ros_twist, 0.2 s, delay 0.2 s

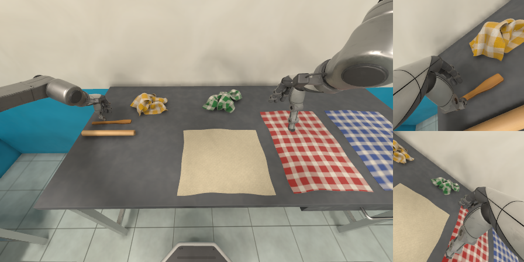R 483 -248 1082, 0 0 -100, 100 0 0, 104, tips 9 -10 133, 25 112 135, 7 113 135, -11 113 131. L 713 449 860, 1 0 -100, -100 -6 -1, 39, tips 14 -25 133, 24 -79 135, 6 -82 135, -11 -81 131. Base. Head 0 48. Camera 134 1 1387, 67 0 -75, 0 -100 0

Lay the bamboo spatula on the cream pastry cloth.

right_twist: {linear: {x: 0.000, y: 0.000, z: 0.000}, angular: {x: 0.00, y: 0.00, z: 0.00}}
right_gripper: {position: 0.104}
right_thumb: {thumb_x: 0.000, thumb_y: 0.000, thumb_z: 0.000}
right_index: {index_x: 0.000, index_y: 0.000, index_z: 0.000}
right_middle: {middle_x: 0.000, middle_y: 0.000, middle_z: 0.000}
right_ring: {ring_x: 0.000, ring_y: 0.000, ring_z: 0.000}
left_twist: {linear: {x: 0.002, y: -0.003, z: -0.066}, angular: {x: 0.00, y: -0.08, z: 0.00}}
left_gripper: {position: 0.036}
left_thumb: {thumb_x: 0.000, thumb_y: 0.002, thumb_z: 0.000}
left_index: {index_x: -0.004, index_y: 0.006, index_z: 0.001}
left_middle: {middle_x: 0.000, middle_y: -0.011, middle_z: 0.005}
left_ring: {ring_x: 0.000, ring_y: -0.004, ring_z: 0.000}
cmd_vel: {linear: {x: 0.000, y: 0.000}, angular: {z: 0.00}}
head: {pan: 0.00, tilt: 0.00}
